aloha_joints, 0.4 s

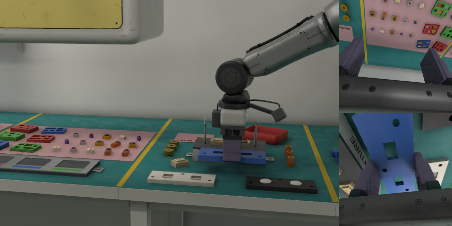R joints 74 53 -119 120 58 -61 -12, 356 -255 51, 0 0 -100, -100 0 0, 56. L joints 82 34 -82 116 85 -96 80, 447 107 295, 0 0 -100, 0 100 0, 94. Torso joints 401. Base. Camera -658 -294 369, 96 18 -22, 18 -98 0
[1.423, 0.602, -1.424, 2.019, 1.488, -1.680, 1.404, 1.00, 1.295, 0.933, -2.075, 2.092, 1.005, -1.057, -0.215, 0.59, 0.401, 0.000, 0.000, 0.000]

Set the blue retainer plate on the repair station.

[1.422, 0.601, -1.425, 2.019, 1.487, -1.679, 1.404, 1.00, 1.226, 0.900, -2.080, 2.023, 0.955, -1.010, -0.207, 0.49, 0.401, 0.000, 0.000, 0.000]
